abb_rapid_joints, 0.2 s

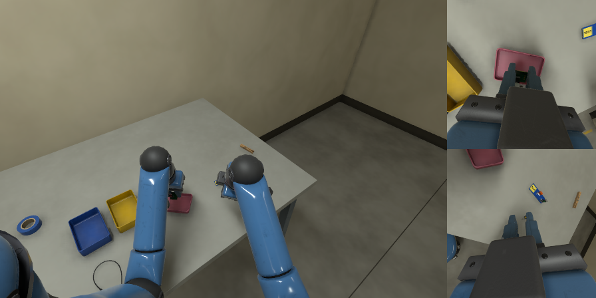R joints -38 33 92 0 -94 -62, 575 168 124, 42 32 -85, 88 8 46, 19. L joints 16 18 111 2 -111 -2, 547 346 63, 29 6 -95, 24 -97 1, 24. Torso joints 628. Camera 110 26 711, 71 24 -66, 31 -95 0
T_ROB_R: MoveAbsJ [-37.8,33.3,92.4,0.1,-93.9,-61.6], vmax, fine, tool0;
T_ROB_R: g_MoveTo 18.9;
T_ROB_L: MoveAbsJ [16.4,17.9,110.6,1.7,-111.1,-1.6], vmax, fine, tool0;
T_ROB_L: g_MoveTo 23.9;
Set_torso [627.5];

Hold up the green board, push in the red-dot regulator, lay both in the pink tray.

T_ROB_L: MoveAbsJ [15.6,16.6,110.3,-0.6,-109.1,-3.9], vmax, fine, tool0;
T_ROB_L: g_MoveTo 0.0;
